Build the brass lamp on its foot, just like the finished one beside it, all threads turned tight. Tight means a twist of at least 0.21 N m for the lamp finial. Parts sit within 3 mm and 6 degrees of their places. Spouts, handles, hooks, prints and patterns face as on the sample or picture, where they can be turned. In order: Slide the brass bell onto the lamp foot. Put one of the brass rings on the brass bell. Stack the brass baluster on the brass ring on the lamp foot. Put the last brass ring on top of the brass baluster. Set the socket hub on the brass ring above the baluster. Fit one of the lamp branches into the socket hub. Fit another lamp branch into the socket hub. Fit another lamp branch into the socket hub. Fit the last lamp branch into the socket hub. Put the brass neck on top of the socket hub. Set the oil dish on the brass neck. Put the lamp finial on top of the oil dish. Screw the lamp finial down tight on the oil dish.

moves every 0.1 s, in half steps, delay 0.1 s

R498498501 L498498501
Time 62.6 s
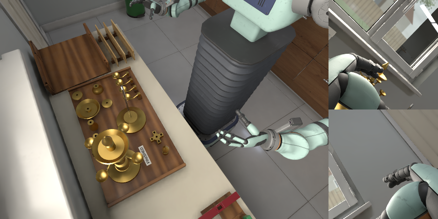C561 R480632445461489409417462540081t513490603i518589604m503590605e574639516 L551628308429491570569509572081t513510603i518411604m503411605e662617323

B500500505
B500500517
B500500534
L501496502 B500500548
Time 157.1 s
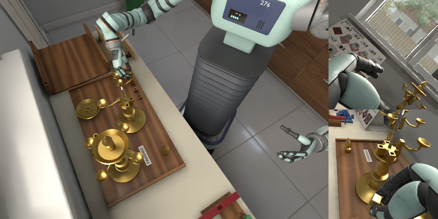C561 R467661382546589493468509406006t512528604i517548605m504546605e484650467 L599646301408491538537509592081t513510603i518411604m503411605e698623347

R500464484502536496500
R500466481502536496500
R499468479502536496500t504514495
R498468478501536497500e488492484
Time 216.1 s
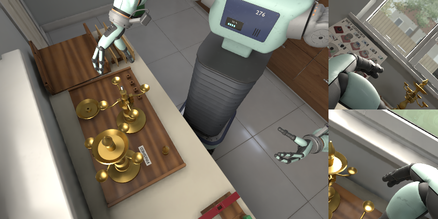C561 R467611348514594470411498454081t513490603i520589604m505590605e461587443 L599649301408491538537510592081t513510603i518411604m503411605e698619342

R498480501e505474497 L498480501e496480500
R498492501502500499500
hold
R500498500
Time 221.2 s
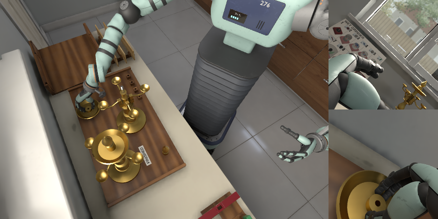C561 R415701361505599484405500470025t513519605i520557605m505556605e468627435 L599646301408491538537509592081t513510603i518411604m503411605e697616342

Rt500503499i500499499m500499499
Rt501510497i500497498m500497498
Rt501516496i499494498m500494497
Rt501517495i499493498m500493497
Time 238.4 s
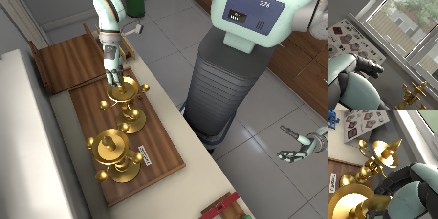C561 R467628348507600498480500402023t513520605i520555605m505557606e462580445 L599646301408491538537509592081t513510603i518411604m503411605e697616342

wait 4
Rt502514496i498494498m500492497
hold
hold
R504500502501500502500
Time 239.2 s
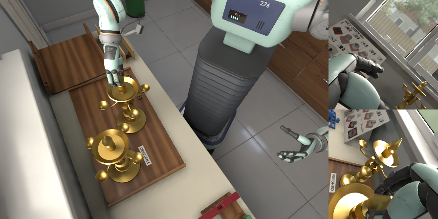C561 R467628348507600498480500402023t514520604i519556605m505556605e462580445 L599646301408491538537509592081t513510603i518411604m503411605e697616342

R504504502500500504500
R503504501
R501502502501504502500
R501498502501516502500
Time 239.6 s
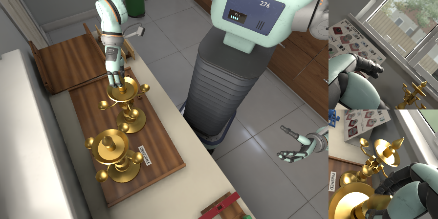C561 R467630347505600499479500402023t514520604i519556605m505556605e462580445 L599646301408491538537509592081t513510603i518411604m503411605e697616342

R502496503498530501500
R502496503500546500500
R502496503500562500500
R502496503500568500500
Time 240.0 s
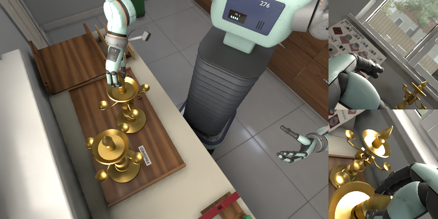C561 R467630348505600498453500411023t513521604i519556605m505556605e462579443 L599646301408491538537509592081t513510603i518411604m503411605e697616342

R502496503500568500500e509480460
R502496503500570500500
R502496503501570502500
R503496505501570502500t501513497
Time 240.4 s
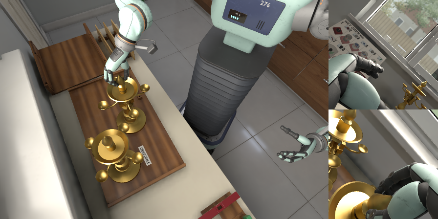C561 R467630348502600495412500452023t513521604i519556605m505557605e465574432 L599647301408491538537509592081t513510603i518411604m503411605e697616342

R503496505500570500500
R503496505502568499500
R503496505502566499500
R505496504501554502500
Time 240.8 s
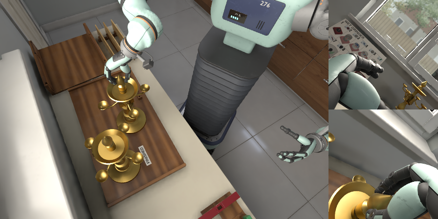C561 R467630348500600495400500502023t514521604i519556605m505557605e470569420 L599647301408491538537509592081t513510603i518411604m503411605e697616342

R505496504501540502500
R503496505500522500500
hold
hold
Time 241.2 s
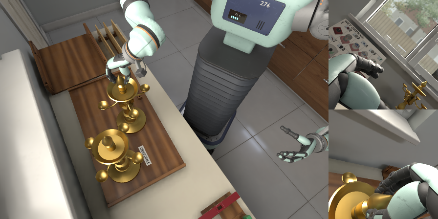C561 R467630348498600495402499520023t514521604i520556605m505557605e473567415 L599646301408491538537509592081t513510603i518411604m503411605e697616342

Rt499509498i500494499m500494498
Rt500503500i500498500m500498500
Rt500499500i500501500m500501500
Rt500499500i499501500m500501500
R502498503t500498500i499502500m500502500
Rt500498500i499502500
Rt500494500i500505500m500506500
Ri500506500m500506499
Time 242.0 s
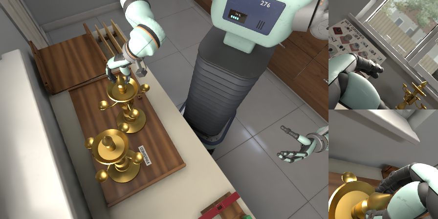C561 R467630348498600495402499520029t514519605i519560606m505560606e473567415 L599646301408491538537509592081t513510603i518411604m503411605e697616342

Rt499496500m500504499
Ri500502500
hold
hold
R499498503502498499500
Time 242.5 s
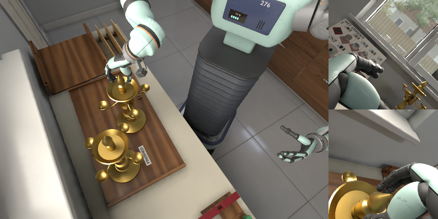C561 R467630348498600495402499520039t513514605i519565606m505565605e473567415 L599646301408491538537509592081t513510603i518411604m503411605e697616342

R499496503506482494500
R498494501508460490500
R498496501506438487500
R497498502504422484500
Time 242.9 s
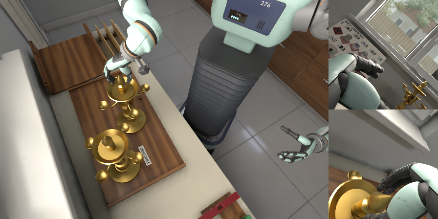C561 R467630347505600501400505492039t513514605i519565606m506565605e469570421 L599647301408491538537509592081t513510603i518411604m503411605e697616342

R497498502504414484500
R498496501507412484500
R499496498510410485500
R501498497511412487500
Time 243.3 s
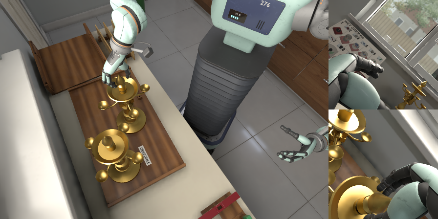C561 R467629348513598514428519434039t513514605i519565606m506565605e464577431 L599646301408491538537509592081t513510603i518411604m503411605e697616342

R501498497513412490500
R502498499514412492500
R504500500516412495500
R504500500517412497500
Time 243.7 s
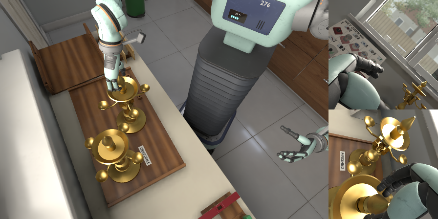C561 R467630347507595529477530407039t513514605i519565606m506565605e464581431 L599646301408491538537509592081t513510603i518411604m503411605e697616342

R507498500516412500500
R508498502516410504500
R507498503516410507500
R507498503514412508500
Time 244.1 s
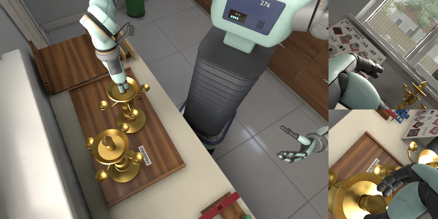C561 R468630347479590537545543421039t513514605i519565606m506565605e466586420 L599646301408491538537509592081t513510603i518411604m503411605e697616342

R506498506507414508500
R505498509502414503500
R503498510501412502500
R503498510500412500500
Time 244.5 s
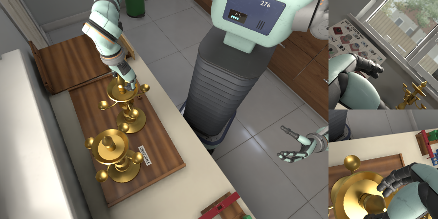C561 R468630347456588517582547467039t513514605i519565606m506565605e467589417 L599646301408491538537509592081t513510603i518411604m503411605e697616342

R502498511500412500500
R499496510500412500500
R498496508500414500500
R498498508500414500500
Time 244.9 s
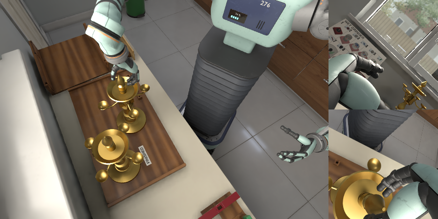C561 R468630348454588490587547518039t513514605i519565606m506565605e467591416 L599646301408491538537509592081t513510603i518411604m503411605e697616342

R498498508501414502500
R496498509501414502500
R493498509500412500500e498504504
R492498507500412500500e497496507
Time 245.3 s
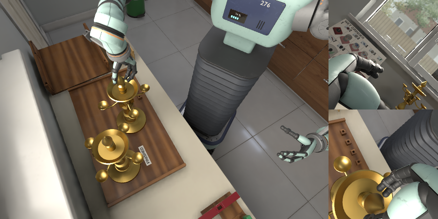C561 R468630348473588462551547572039t513514605i519565606m505565605e467593417 L599646301408491538537509592081t513510603i518411604m503411605e697616342

R494496506500414500500e498492504
R493496504500418500500e498490508
R495498503500432500500e498494508
R498498504498450501500e498494504
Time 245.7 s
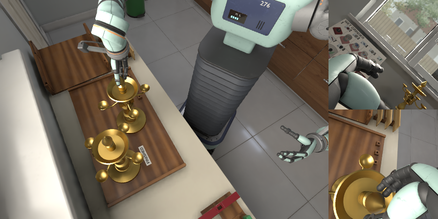C561 R467630349500589454501546589039t513514605i519565606m505565605e466591419 L599646301408491538537509592081t513510603i518411604m503411605e697616342

R499498503498474501500
R499496503500492500500
hold
hold
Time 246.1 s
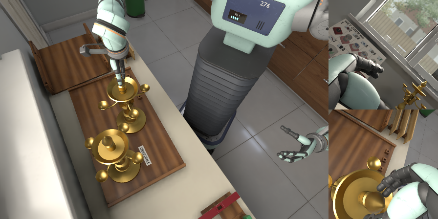C561 R467630349505589454490547588039t513514605i519565606m505565605e466591419 L599646301408491538537509592081t513510603i518411604m503411605e697616342

Rt500503500i501497500m500497500
R498498501t500506500i501495500m500495500
Ri500495500m500495500
R499498503498504501500t500505500i500494500m500495500
R502496503498522501500t500504500i500494500m500495500
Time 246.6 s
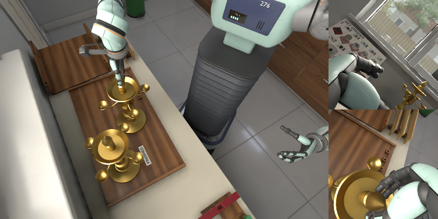C561 R467630348505588454491547588029t513519605i520560606m505560605e466591419 L599646301408491538537509592081t513510603i518411604m503411605e697616342

R504496502499546498500t500504500i500494500m500495500
R507498503499574498500t500499500i500499500m500495500
R508498502500594500500t501505499i499496499m500498499
R508496498500604500500t502511497i499495498m500497498
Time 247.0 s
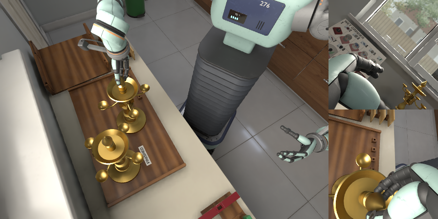C561 R467630349481588457536547580025t512519605i520557606m506556606e467587418 L599646301408491538537509592081t513510603i518411604m503411605e697616342

R507496496499606498500t503516496i499493498m500496498
R507496496499606498500t503511498i499495499m500497499
R505496497499604498500t502509498
R505496497499604498500t503511498i499494499
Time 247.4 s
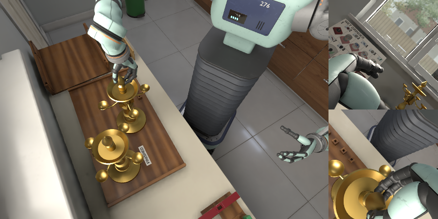C561 R468630348457588480580547537024t512520604i521557606m506556605e467584417 L599647301408491538537509592081t513510603i518411604m503411605e697616342

R502496496500606500500t503513497i499493498m499496499
R502496496500606500500t504515496
R500496496499606498500m500496498
R498496497497604499500
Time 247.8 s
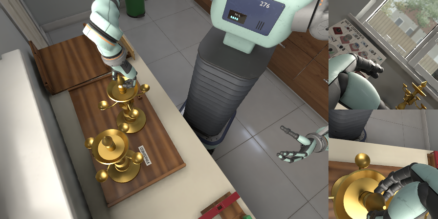C561 R467630347458588521579547460023t511520604i520556605m505556605e468580417 L599646301408491538537509592081t513510603i518411604m503411605e697616342

R499496498498604501500
R499496498500606500500e503474505 Le499500498
R497496499499606498500
R496496500497606499500
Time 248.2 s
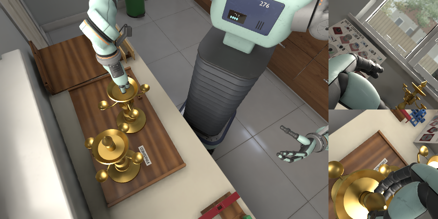C561 R467630347482588544534547419023t510521604i520556605m505556604e468576418 L599646301408491538537509592081t513510603i518411604m503411605e697616342

R497496502498604501500t506514497
R497496502500604500500
R497496502500606500500e510470501
R498496504500606500500
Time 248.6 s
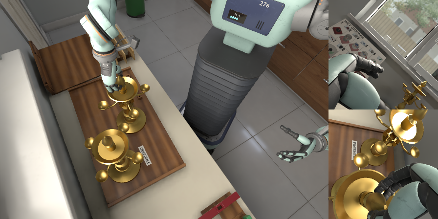C561 R466630347523588541457547423023t511521604i521557605m506556604e470569421 L599646301408491538537509592081t513510603i518411604m503411605e697616342

R499496505500606500500
R500496507500606500500
R500496507500604500500t507514496i498493498e517466494
R502496508500604500500
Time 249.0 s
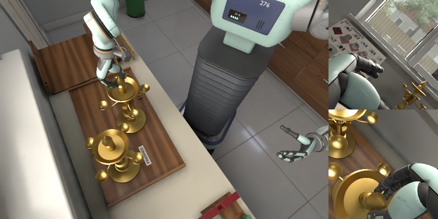C561 R466630348546588512415547478023t511521604i520557605m506557604e472563421 L599646301408491538537509592081t513510603i518411604m503411605e697616342

R502496508501606502500
R504496507501606502500
R504496507500602500500
R503496505500584500500
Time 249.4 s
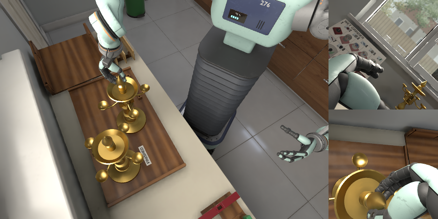C561 R466630348542588479421547538023t512522604i520558605m506557605e476558419 L599646301408491538537509592081t513510603i518411604m503411605e697616342

R503496505502560499500
R502496503502532499500
hold
hold
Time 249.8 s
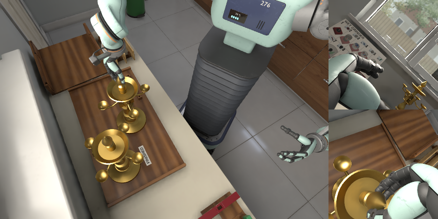C561 R467630348532588465441547565023t513522604i520558605m506557605e478554417 L599646301408491538537509592081t513510603i518411604m503411605e697616342

R499498503500500500500
hold
hold
hold
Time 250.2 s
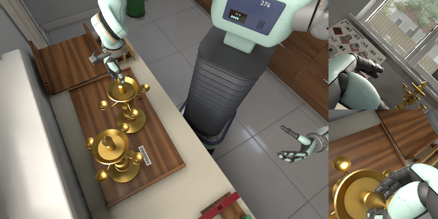C561 R467630348531588465441547566023t513521604i520558605m505557605e478554417 L599646301408491538537509592081t513510603i518411604m503411605e697616342

Rt504510498m499495499
Rt502504499i500497499m500498499
Rt500499500i500501500m500501500
Rt500499500
Rt500499500i500502500m500502500
Rt501498500i500502500m500502500
Rt501496500i500505500m500505500
Rt500494500i500505500m500506500
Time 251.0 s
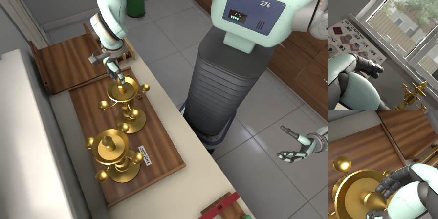C561 R467630348532588465441547566030t513518604i520562605m505561605e478554417 L599646301408491538537509592081t513510603i518411604m503411605e697616342

Rm500504500
hold
R499498503500498500500
R498496501500480500500
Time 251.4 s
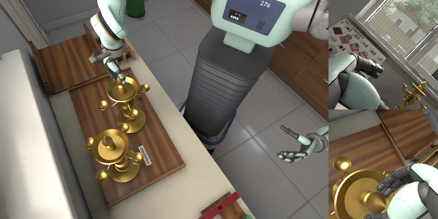C561 R467630348532588465441547565039t513514604i520565605m505565605e478554417 L599646301408491538537509592081t513510603i518411604m503411605e697616342

R497496499500458500500
R496498498500430500500
R495498496500408500500
R497498495498398501500
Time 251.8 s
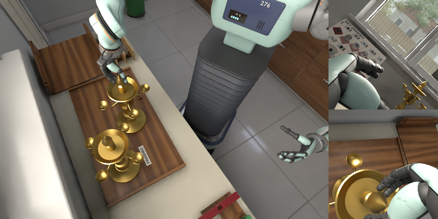C561 R466630348543588481420547537039t513514604i520565605m505565605e476557419 L599646301408491538537509592081t513510603i518411604m503411605e697616342

R500498496498394501500
R501498495500394500500
R502496496500394500500
R505496497500394500500e488528500
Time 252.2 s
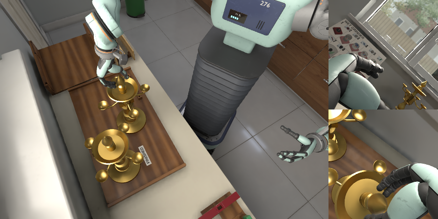C561 R466630347541588522421547460039t513514604i520565605m505565605e471566421 L599646301408491538537509592081t513510603i518411604m503411605e697616342

R505498497500394500500
R508498498500394500500
R509498499500392500500
R510498501500392500500
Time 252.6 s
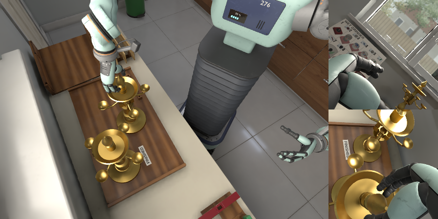C561 R467630347517588544467547418039t513514604i520565605m505565605e469570421 L599646301408491538537509592081t513510603i518411604m503411605e697616342

R509498504500394500500e498522489
R508498505500394500500
R508498505500394500500
R507498508500394500500
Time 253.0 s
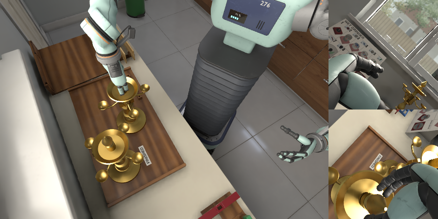C561 R468630347476588540545547424039t513514604i520565605m505565605e468577419 L599646301408491538537509592081t513510603i518411604m503411605e697616342

R506498510500394500500
R504498511500394500500
R503498510500394500500
R502498511501394502500
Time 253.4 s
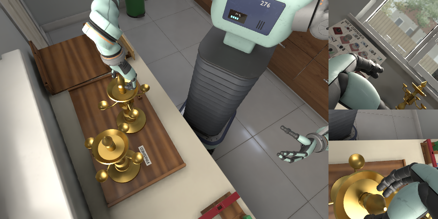C561 R468630348455589510586546480039t513513604i520565605m505565605e468582417 L599646301408491538537509592081t513510603i518411604m503411605e697616342

R500498512501394502500e501510497
R497498511500394500500
R495498510500394500500
R495498510501394502500
